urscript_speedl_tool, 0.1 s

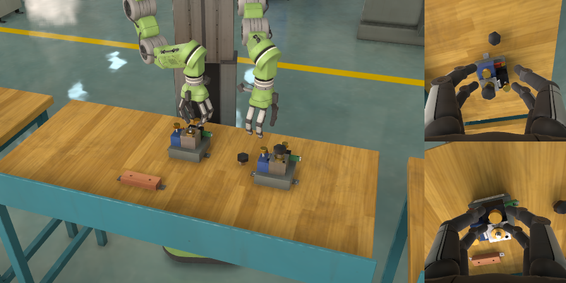R -73 875 1392, 0 100 0, 86 0 -51, 33, tips 18 -24 146, 18 25 146, -18 22 146, -18 -22 146. L 146 816 1249, 0 100 0, 54 0 84, 64, tips 19 40 147, 18 -40 147, -18 -40 147, -18 40 147. Base. Camera 991, -1 57 82, 100 2 0

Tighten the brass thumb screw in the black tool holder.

speedl(in_tool([0.001, 0.008, -0.002, 0.00, 0.00, -2.22]), a=5) # right
rq_move(189) # right
set_thumb([0.000, 0.000, 0.000]) # right
set_index([0.000, 0.000, 0.000]) # right
set_middle([0.000, 0.000, 0.000]) # right
set_ring([0.000, 0.000, 0.000]) # right
speedl(in_tool([0.000, 0.000, 0.000, 0.00, 0.00, 0.00]), a=5) # left
rq_move(125) # left
set_thumb([0.000, 0.000, 0.000]) # left
set_index([0.000, 0.000, 0.000]) # left
set_middle([0.000, 0.000, 0.000]) # left
set_ring([0.000, 0.000, 0.000]) # left
set_base([0.000, 0.000, 0.00])
